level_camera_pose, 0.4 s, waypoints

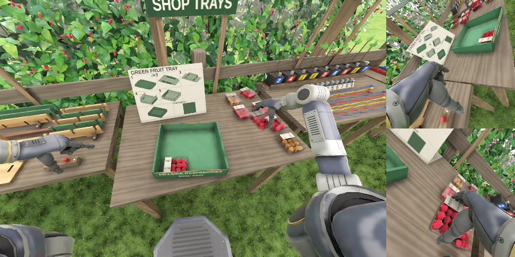R 350 460 477, 0 100 1, -35 -1 94, 96, tips 15 -16 121, 21 109 123, 4 107 125, -13 107 121, -28 101 104. L -419 417 226, 9 99 11, -63 14 -77, 72, tips 15 12 123, 15 -105 124, 6 -44 75, -10 -40 67, -22 -39 60. Base. Head -6 49. Camera 580, 0 75 66, 100 0 0
R587615369500600501465499594096t500500500i500500500m500500500r500500500l500500500 L395604306509599511437514423072t500500500i500500500m500500500r500500500l500500500 B500500500 E500500

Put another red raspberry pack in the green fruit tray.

R570614357500600500439500579094t497508502i499490503m500495501r500496501 Lm500500501l501500499
